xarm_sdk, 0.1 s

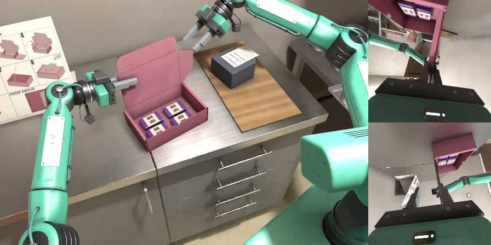R 725 -171 185, 8 83 -55, -100 9 0, 48. L 708 67 174, -9 -98 -18, 100 -9 -1, 8. Base. Camera 48 333 786, 54 -36 -76, -60 -80 -4
right.set_servo_cartesian([725.1, -170.7, 184.6, -179.9, 56.9, -95.3])
right.set_gripper_position(371)
left.set_servo_cartesian([707.8, 67.5, 174.0, -178.1, 79.6, 87.0])
left.set_gripper_position(64)
base.move(0.0, 0.0, 0.0)

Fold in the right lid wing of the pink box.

right.set_servo_cartesian([731.7, -162.1, 144.2, -179.5, 63.6, -95.0])
left.set_servo_cartesian([707.7, 67.6, 174.7, -178.5, 80.1, 86.6])
left.set_gripper_position(0)
